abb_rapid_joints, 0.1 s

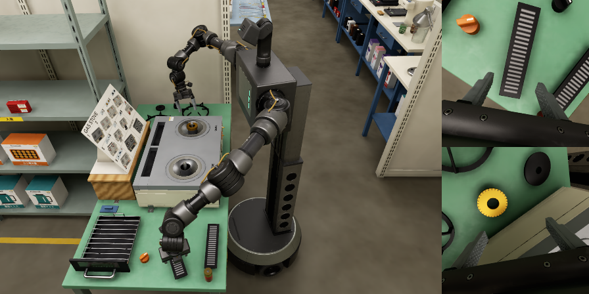R joints 99 68 -124 108 -59 17 71, 385 -409 1010, -15 35 -92, -82 48 31, 102. L joints 84 47 -127 47 -47 40 22, 566 541 943, 5 -29 -96, -99 -17 0, 74. Torso joints 886. Base. Camera 491 1264 2120, -14 -75 -65, -98 21 -4
T_ROB_R: MoveAbsJ [99.1,68.3,-123.9,108.5,-59.0,17.0,71.2], vmax, fine, tool0;
T_ROB_R: g_MoveTo 102.2;
T_ROB_L: MoveAbsJ [83.8,47.0,-127.3,46.6,-47.1,39.9,22.3], vmax, fine, tool0;
T_ROB_L: g_MoveTo 74.0;
Set_torso [886.4];
Set_base [0.0,0.0,0.0];

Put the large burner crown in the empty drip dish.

T_ROB_R: MoveAbsJ [91.3,72.8,-125.0,105.6,-46.6,11.5,53.0], vmax, fine, tool0;
T_ROB_L: MoveAbsJ [83.8,47.0,-127.3,46.7,-47.1,39.8,22.3], vmax, fine, tool0;
Set_base [-0.2,0.0,0.0];
